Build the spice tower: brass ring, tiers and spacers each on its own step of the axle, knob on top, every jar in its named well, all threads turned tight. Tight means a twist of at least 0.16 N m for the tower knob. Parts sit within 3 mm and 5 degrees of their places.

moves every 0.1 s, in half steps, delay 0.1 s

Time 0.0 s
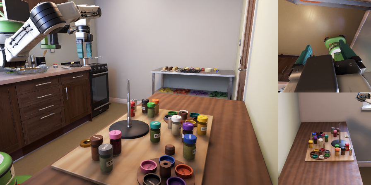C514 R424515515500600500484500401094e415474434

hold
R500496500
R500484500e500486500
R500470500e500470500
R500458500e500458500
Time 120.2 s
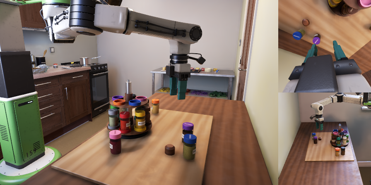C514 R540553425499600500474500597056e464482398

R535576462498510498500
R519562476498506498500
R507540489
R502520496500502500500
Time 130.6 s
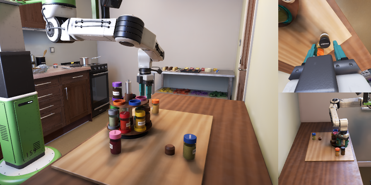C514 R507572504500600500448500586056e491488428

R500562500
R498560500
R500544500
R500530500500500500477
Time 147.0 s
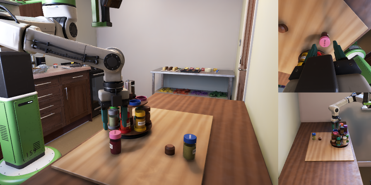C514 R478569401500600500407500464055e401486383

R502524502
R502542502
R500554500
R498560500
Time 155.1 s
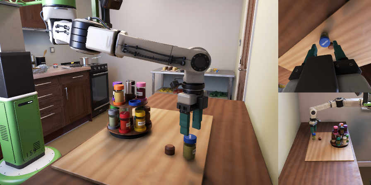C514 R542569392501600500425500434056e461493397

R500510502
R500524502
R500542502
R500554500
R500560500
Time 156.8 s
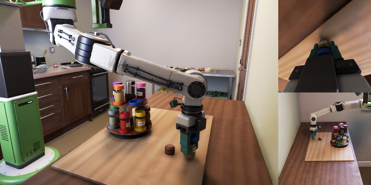C514 R541582393500600500425500434041e462500399

R475406521500494500500
R464410536500492502500
R452418547502490502500
R443426554502488500500
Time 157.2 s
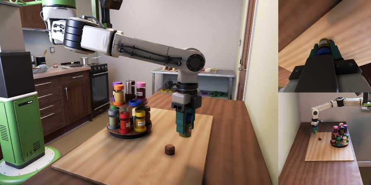C514 R536565398500600499428500431041e453488392

R437432557502488500500
R435438561500486502500
R434444563500486502500
R432448565502486500500
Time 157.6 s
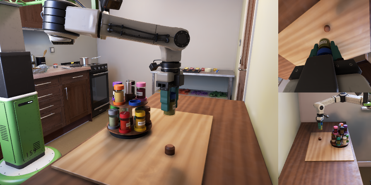C514 R522551411500600499435500424041e443478388

R430452566502486500500
R430456568502484502500e465474492
R427464570502484502500e465480492
R427474570502484500500e468482494
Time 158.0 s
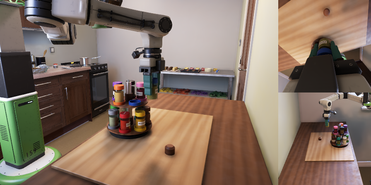C514 R508542424500600500443500418041e434472386

R437498561500486500500e480496496
R450520549500490502500e492508497
R470530529502494502500
R488528513
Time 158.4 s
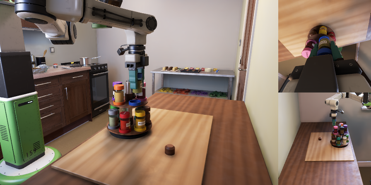C514 R495543436500600500451500413041e431472385

R497518506
R500508502
hold
hold
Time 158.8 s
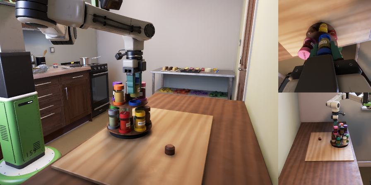C514 R494546437500600500451500413041e432474385

hold
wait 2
R500510502
R500522502
R500528502
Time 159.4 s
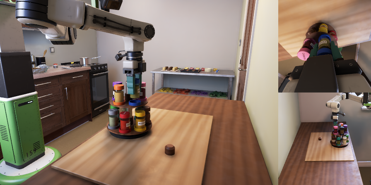C514 R494548437500600500451500413041e432475385

R500526500
R500522500
R500516500500500500510
R500508500500500500508
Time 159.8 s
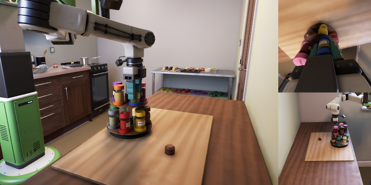C514 R494553437500600500451500413041e433478385

hold
hold
hold
hold
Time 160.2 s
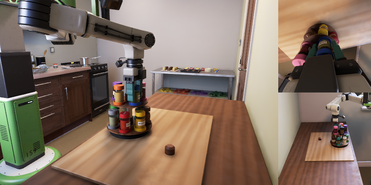C514 R494554437500600500451500413049e433479385

hold
hold
R498486500
R500468500
R500442500
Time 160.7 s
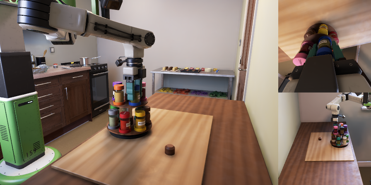C514 R494549437500600500451500413049e432477385

R502426498
R512428487
R523448474500504500500
R537482456500506500500
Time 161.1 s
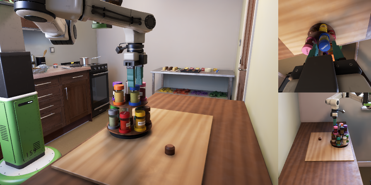C514 R498536433500600500450500414049e431469385

R549514443500508500500
R556540436500508500500
R556556436500508500500
R554564438498508498500
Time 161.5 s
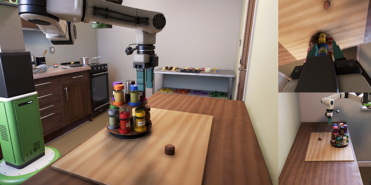C514 R508544421499600501445500416049e435474385

R551568442498508498500
R549572443498508500500
R547574445500508500500
R544578449500508498500
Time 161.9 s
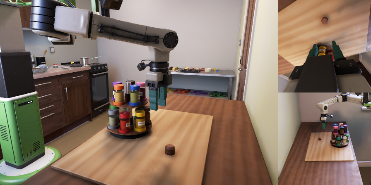C514 R520561408499600501440500420049e441484387

R540584454498506498500
R532586464498504498500
R523582474498504500500
R512560485
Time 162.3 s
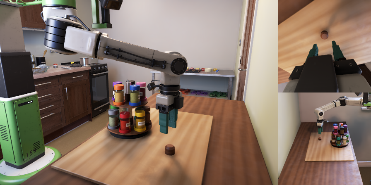C514 R526576401500600500437500422049e447495390

R505538495
R500518498
hold
hold
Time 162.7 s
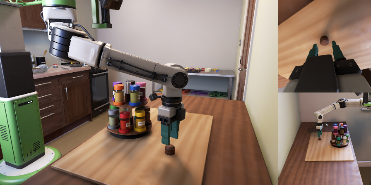C514 R526582400500600500437500422049e448498391

hold
R500500500
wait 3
R502508502
R504520504
R502534502
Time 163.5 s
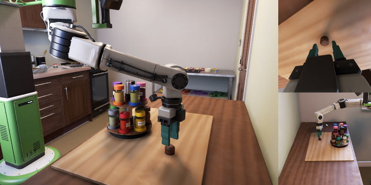C514 R527584401500600500437500422049e449499392

R500544500
R500540502
R500526502500500500479
R500512500
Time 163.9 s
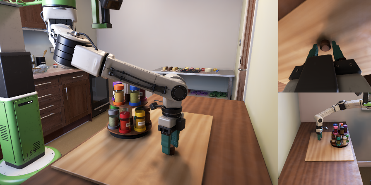C514 R527592401500600500437500422049e450504393

R500508500
hold
hold
hold
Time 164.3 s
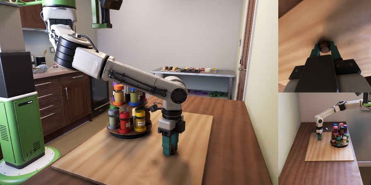C514 R527593401500600500437500422035e450504393

hold
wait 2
R498484500500500498490
R498466500
R496436504500498500500
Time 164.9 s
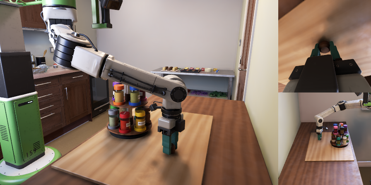C514 R527589401501600500437500422035e449502392

R493414511502496502500
R483402522502492500500
R474402531500486500500e474448483
R467404540500482502500
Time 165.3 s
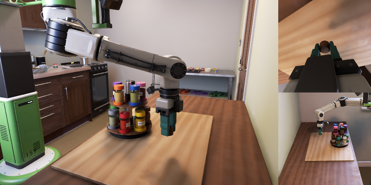C514 R523570405501600500442500419035e444491389

R462408546500482502500
R458412551500480500500
R457412555502478500500
R455416557502476502500
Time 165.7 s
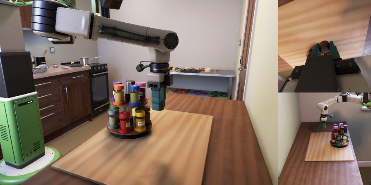C514 R514549417501600500457500410035e438479386

R453418557502476502500
R451420559500476500500
R451422561500474500500
R450424563502474500500
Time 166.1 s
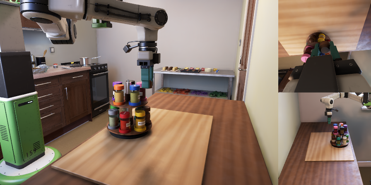C514 R504534428501600500472500404035e433468386

R450426565502474502500
R448430566500472502500
R446440568500472500500
R451464561502476500500
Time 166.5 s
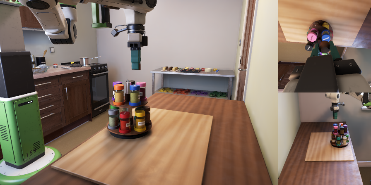C514 R492518443501600500494500400035e431459387

R460490550502480502500
R478512532502488502500
R490522515500494500500
R498518504
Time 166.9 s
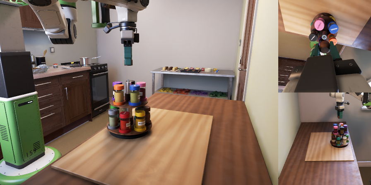C514 R488520449500600500501500400035e432460387

R500508502
R500502500
hold
hold
hold
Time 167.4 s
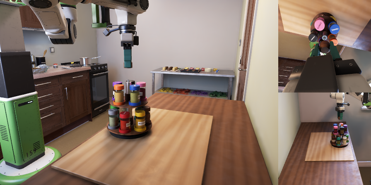C514 R487521449500600500502500400035e432460387

hold
R500514500
R498530500
R498546500
R500552500
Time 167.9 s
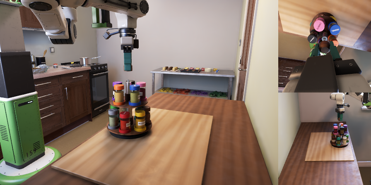C514 R487527449500600500502500400035e433464387

R500544500
R500528502
R500516500
R500510500
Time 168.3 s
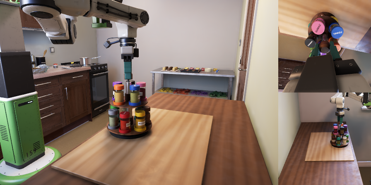C514 R487534449500600500502500400035e434468386

R498508500
R500506500
R500504500
hold
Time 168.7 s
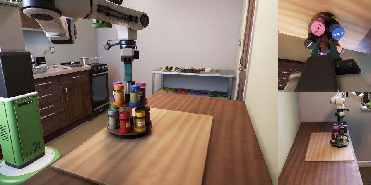C514 R487536449500600500502500400035e434469386

hold
R498500500500522500500
R500500500500550500500
R500500500500578500500
R500500500500598500500
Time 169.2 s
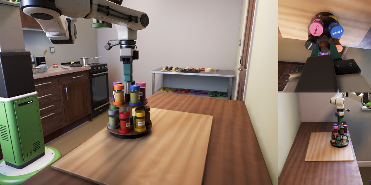C514 R487536449500600500478500403035e434467386

R500500500500608500500
R500500500502610500500
R500500500500610500500e498476504
R500500500500612500500
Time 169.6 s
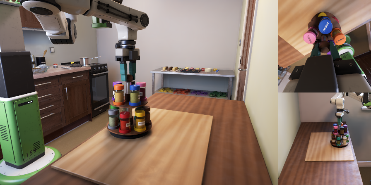C514 R487536449500600500415500447035e434463387

R500500500500612500500
R500500500500610500500
R500500500500610500500
R500500500500610500500
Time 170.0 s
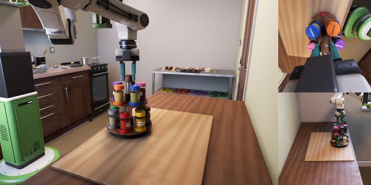C514 R487536449500600500403500526035e434458388

R500500500500612500500
R500500500500612500500
R500500500500610500500e500494502
R500500500500610500500e498508496
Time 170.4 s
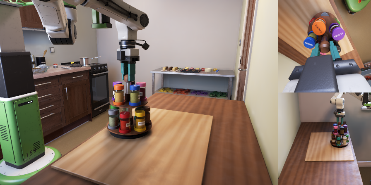C514 R487536449500600500453500588035e435455390

R500500500500612500500
R500500500500612500500
R500500500500610500500e498508496
R500500500500610500500
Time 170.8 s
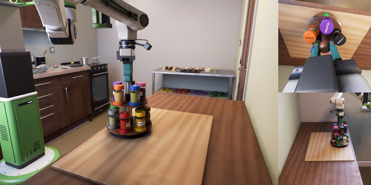C514 R487536449500600500532500595035e435455390

R500500500500612500500e500498500
R500500500500612500500e500494502
R500500498500610500500e498512496
R500500498500610500500
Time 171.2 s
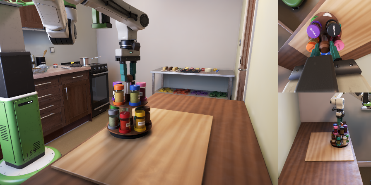C514 R487536449500600500591500542035e435455389

R500500500500610500500
R500500500500608500500
R500500500500588500500
R500500500500564500510e500490504
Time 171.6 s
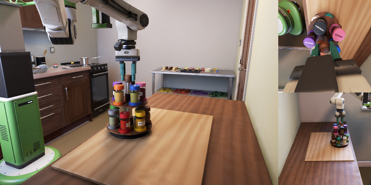C514 R487536449500600500594500465035e435451391

R500500500500536500508
hold
hold
hold
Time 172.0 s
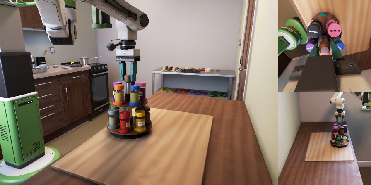C514 R487536449500600500584500446043e435451391

R498500500
hold
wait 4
R500500500500476500500
R500500500500450500500
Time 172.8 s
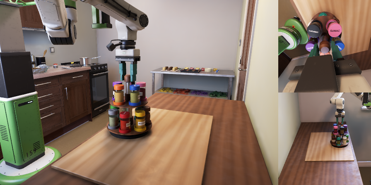C514 R487536449500600500585500447043e435451391

R500498500500422500500
R500498500500400500500
R500500500500390500500
R502500500500388498500
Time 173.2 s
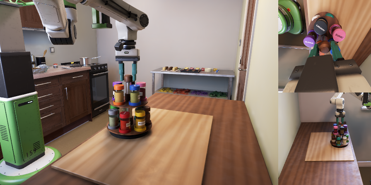C514 R487536449499600500599500517043e434456389

R500500500500388500500
R500500500500388500500
R500500500500386500500
R500500500500386498500
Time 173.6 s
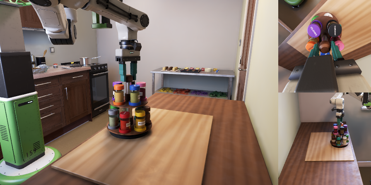C514 R488536449499600500563500578043e434461388

R500498502500388498500
R500498502500388500500
R500500500498388500500
R500500500500388500500
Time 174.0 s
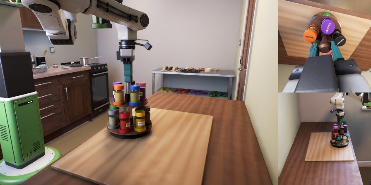C514 R488536449500600500485500599043e434465387

R498500500500386500500
R500500500500386500500
R500500502500388500500
R500498500500388500500
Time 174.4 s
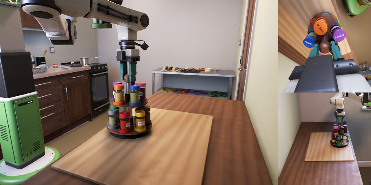C514 R488536449500600500417500555043e435468386

R498498500500388498500
R500500500500388498500
R500500500500386500500
R500500500500386500500
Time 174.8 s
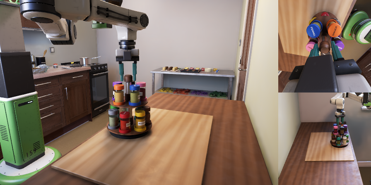C514 R487536449501600500403501476043e434472386

R498500500500388500500
R498500500498388500500
R500498500498388500500
R500498502500386500500
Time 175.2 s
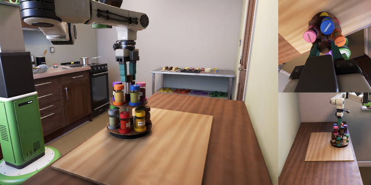C514 R487536449500600500462500408043e434474385

R500500500500386500500
R500500500500392500500
R500500500500412500500
R500500500500434500485
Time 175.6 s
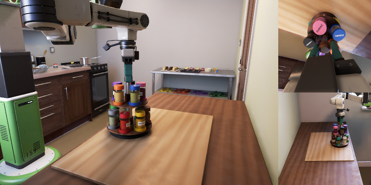C514 R487536449500600501530501405043e434477385

R500500500500462500500
hold
hold
hold
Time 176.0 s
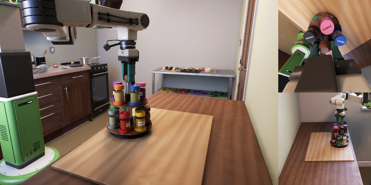C514 R487536449500600501551501414043e435477385

hold
hold
hold
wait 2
R500498500500522500490
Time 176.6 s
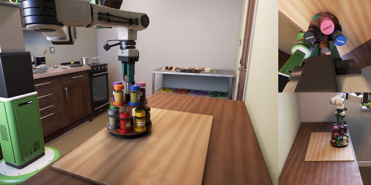C514 R487536449500600501551501414035e435477385

R500498500498550500500
R500498500498578500500
R500498500500600500500
R500498500500610500500e496496498
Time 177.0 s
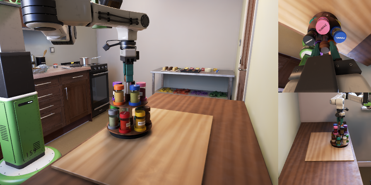C514 R487536449500600500511500401035e435475385

R500498500500612500500
R500498500500614500500
R500498500500614500500
R500498500500612500500
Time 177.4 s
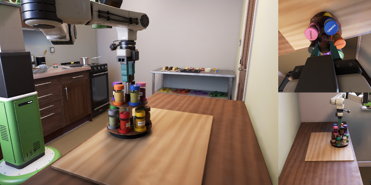C514 R487536449500600500434500425035e434473386

R500498500500612500500
R500498500500614500500
R500498500500614500500
R500498500500612500500
